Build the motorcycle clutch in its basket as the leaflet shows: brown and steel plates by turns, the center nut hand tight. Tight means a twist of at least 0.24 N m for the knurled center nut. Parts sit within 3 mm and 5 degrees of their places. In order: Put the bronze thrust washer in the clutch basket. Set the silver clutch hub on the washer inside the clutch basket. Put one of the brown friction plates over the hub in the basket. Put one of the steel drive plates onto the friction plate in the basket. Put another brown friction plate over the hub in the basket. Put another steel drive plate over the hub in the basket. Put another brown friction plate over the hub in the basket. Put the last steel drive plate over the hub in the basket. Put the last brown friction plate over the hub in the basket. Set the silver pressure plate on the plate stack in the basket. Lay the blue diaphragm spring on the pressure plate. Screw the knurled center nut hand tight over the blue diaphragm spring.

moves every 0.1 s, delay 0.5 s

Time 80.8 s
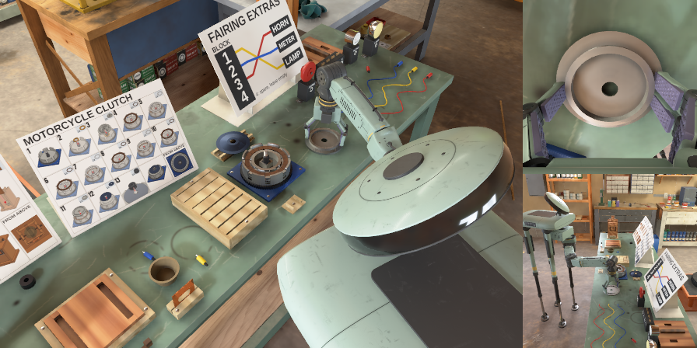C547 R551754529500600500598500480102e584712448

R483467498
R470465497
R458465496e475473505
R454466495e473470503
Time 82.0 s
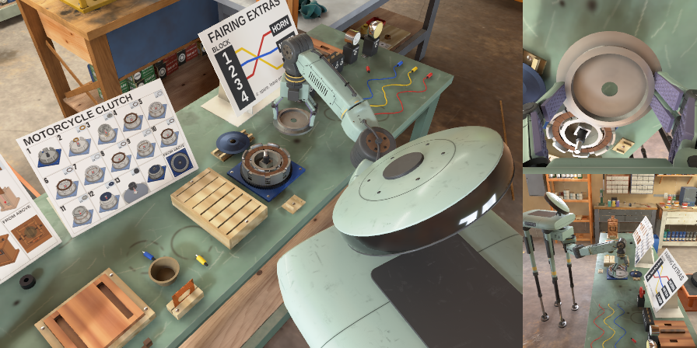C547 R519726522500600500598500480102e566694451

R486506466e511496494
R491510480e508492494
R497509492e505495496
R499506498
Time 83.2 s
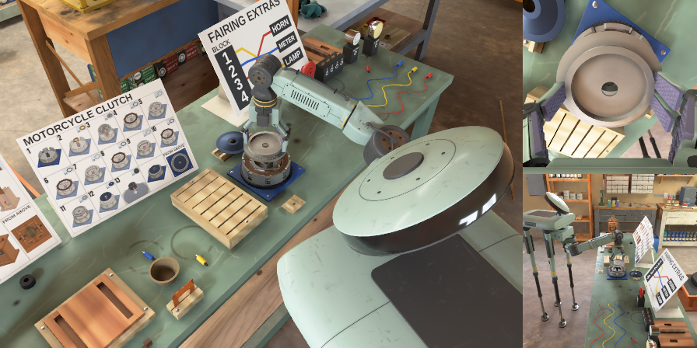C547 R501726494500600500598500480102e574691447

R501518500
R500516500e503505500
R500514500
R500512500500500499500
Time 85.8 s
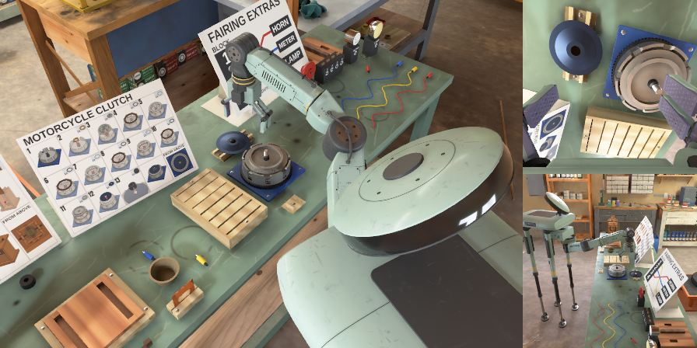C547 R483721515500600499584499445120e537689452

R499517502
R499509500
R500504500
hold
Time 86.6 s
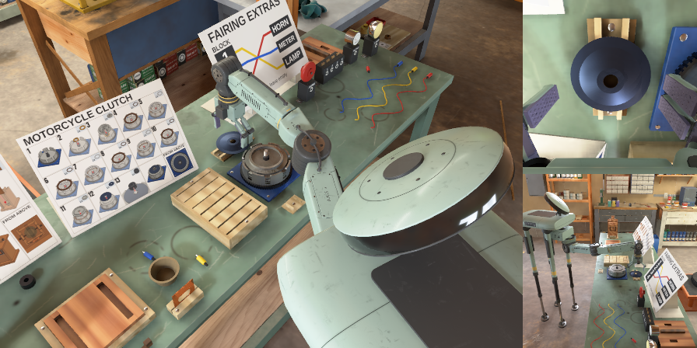C547 R474746524500600500575500434120e530702456

R501517502
R500512500500500500484
R501507500
hold
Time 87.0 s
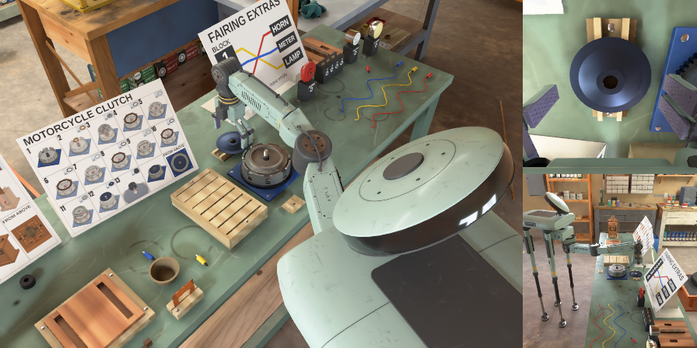C547 R474747525500600500575500434120e531702456

hold
hold
R500489500
R500475499
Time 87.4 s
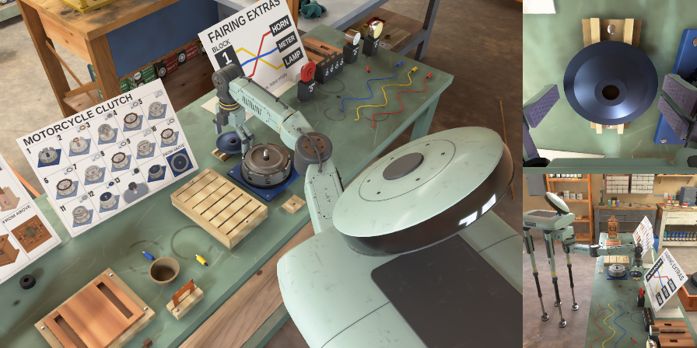C547 R474753525500600500575500434114e532704456

R502460497500500500490
R504450495
R508447490e500472492
R513448484e513470492
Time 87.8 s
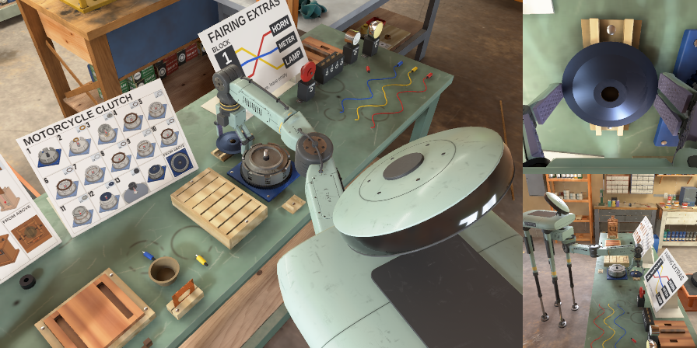C547 R475752525500600500575500434111e531704456

R523459474e540475494
R531475464e561483495
R537489457e571490492
R539497454e568495488
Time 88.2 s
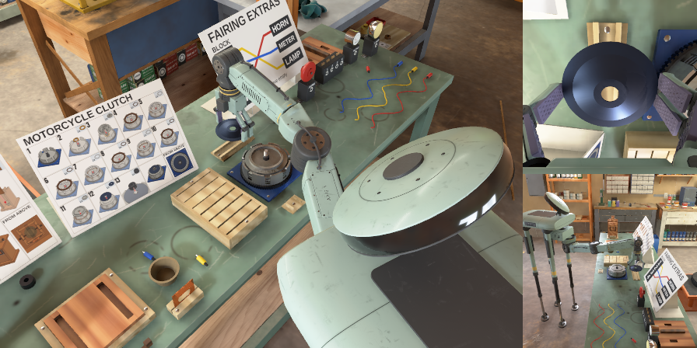C547 R476733523500600500575500434111e530695454

R536507457e559500487
R531514464e549504487
R521519476
R510520488
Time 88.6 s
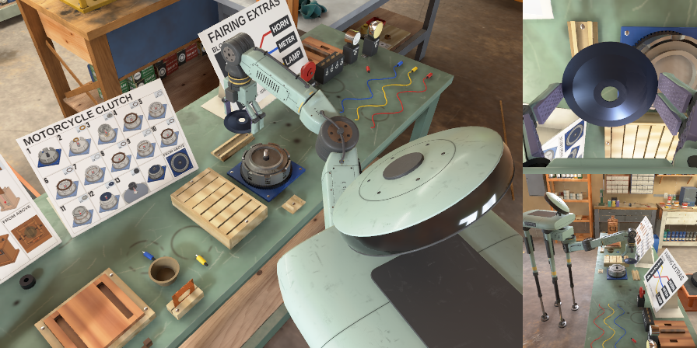C547 R490721507500600502575501434111e552686451

R502516496
R500509499
R500503500
hold
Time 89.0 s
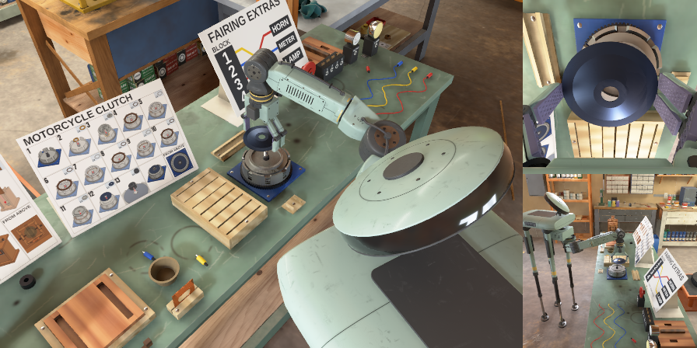C547 R501725494500600501575501434111e574687446

hold
hold
R501507500
R502515501
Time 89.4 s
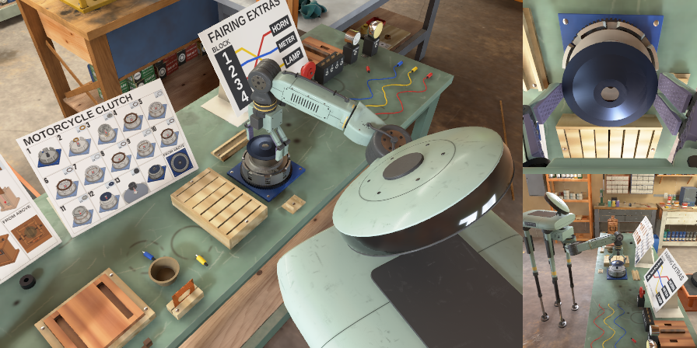C547 R501730493500600500575500434111e575690446

R502518501e505506500
R500515500
R500511500
R500510500500500500510
R500506500501500500508
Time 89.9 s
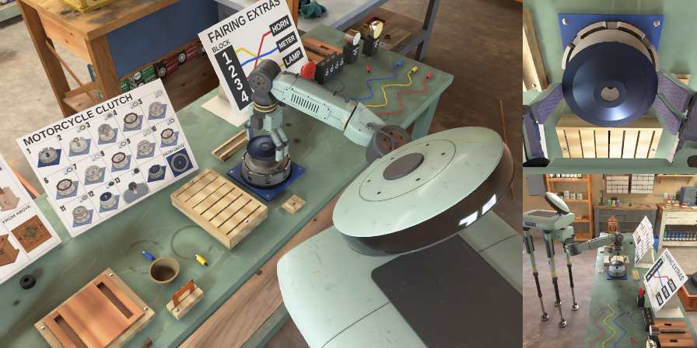C547 R502733494500600500575500434111e576692447

R500502500
R500500500
hold
hold
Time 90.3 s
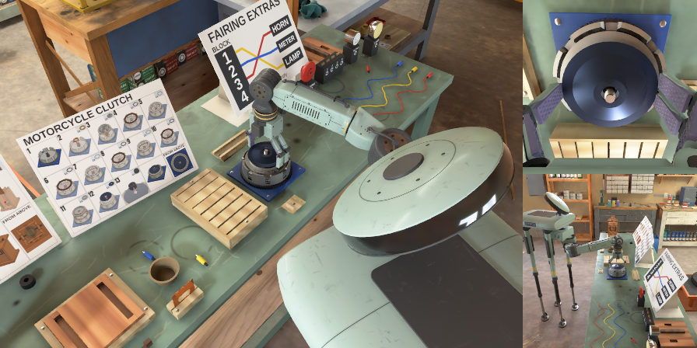C547 R502738494500600500575500434111e577694447

hold
hold
hold
R500487500
R498473500
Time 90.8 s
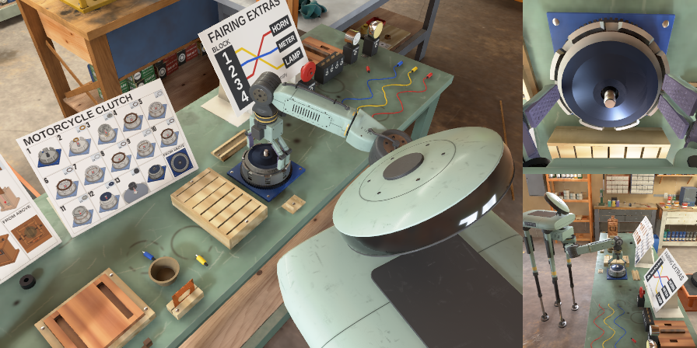C547 R502739494500600501575500434119e577694447

R490461496500495500500e486481499
R479459492499490500460e477479501
R463468487500486500460e468484505
R449483482500485500460e462491508
R442494479500485500460e457496510
R441499479500486500460e456498508
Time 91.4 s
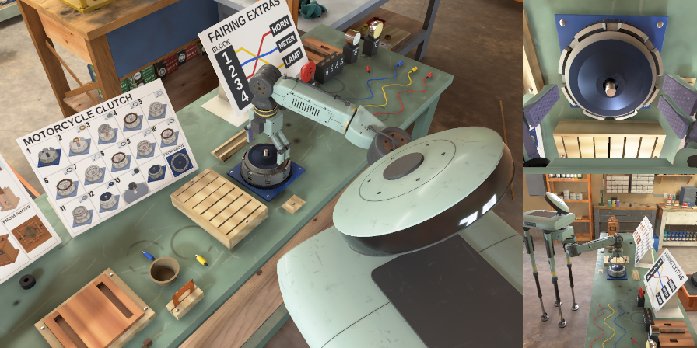C547 R500730493500600501576500436119e575690446

R440500479500486500460e453499506
R441500479500487500464e452500504
R442500479500488501500e452501501
R442501479500487501500e450502498
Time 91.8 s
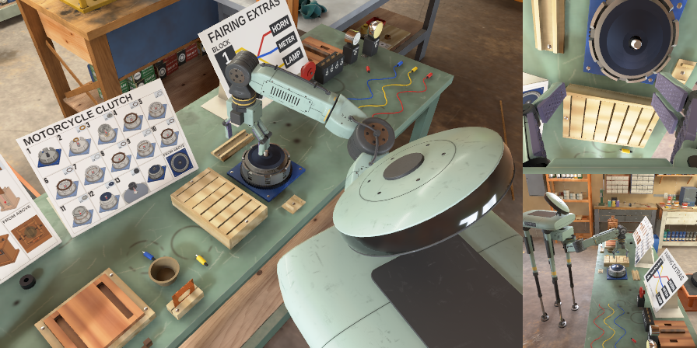C547 R481720486500600500588500453098e559685449

R441501479500487501500e447502494
R441503479500487501500e447503491
R445511480501488501500e451508491
R452520483501490500500e458512491
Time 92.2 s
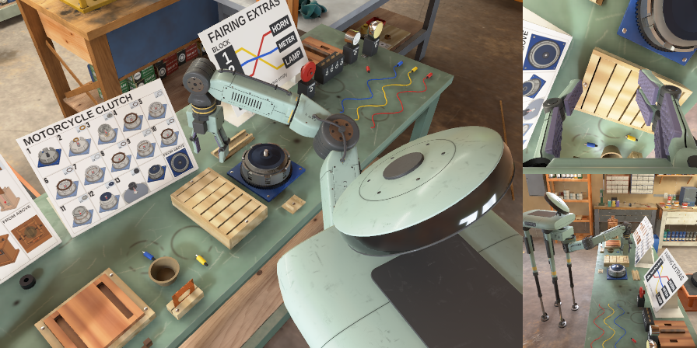C547 R456720477501600500596499471061e538685451

R464522488500493501500e470512494
R477519493500495501500
R491511497
hold
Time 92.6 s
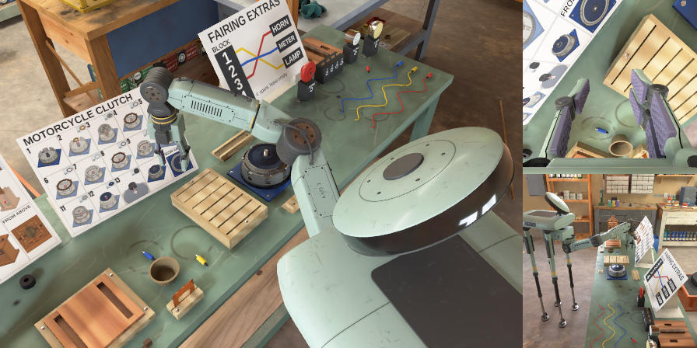C547 R432722468500600499599500489053e516687447

hold
hold
hold
hold
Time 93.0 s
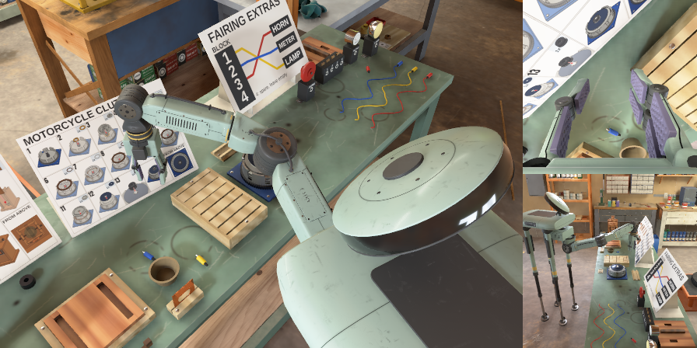C547 R421730464500600499600500497053e506691445

B501502503
B503508514
B506517529
B508526543
R498501499 B510534554
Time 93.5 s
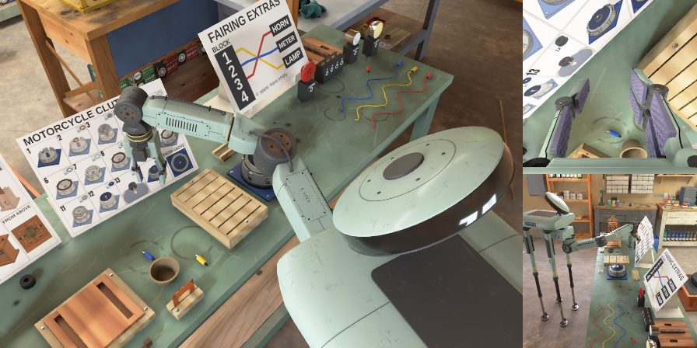C547 R421730464500600500600500497053e507691446

B511537560
B512538562
B511536559
B509532552
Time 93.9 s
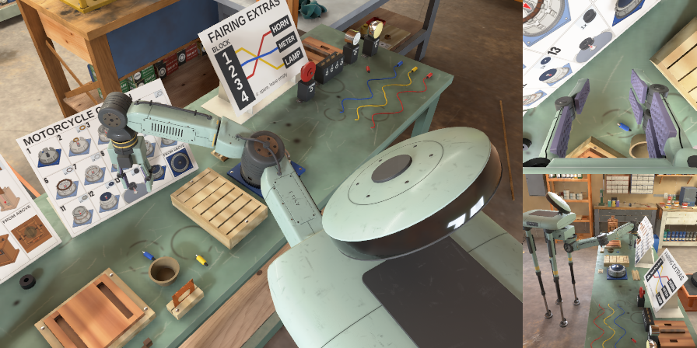C547 R404730452499600499600501504053e491691440

B507525541
B505517528
B503507513
hold
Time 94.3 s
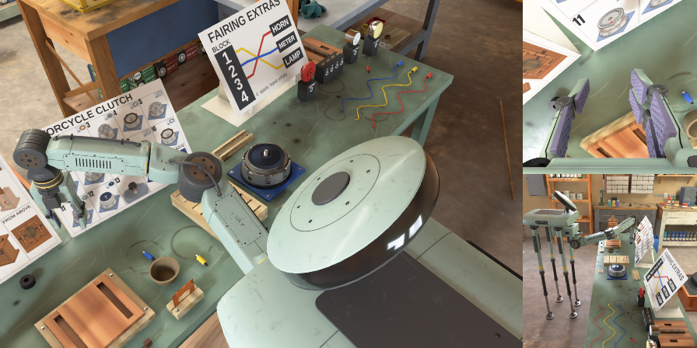C547 R367730417500600499598500522053e454691420

hold
hold
hold
hold
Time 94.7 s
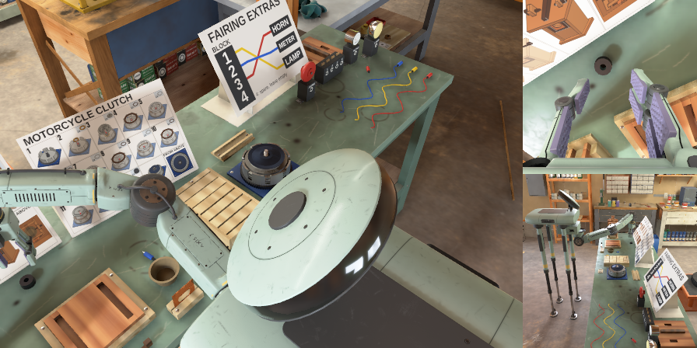C547 R351730396500600500595500531053e438691407

hold
R498508500
R496517500
R494525500
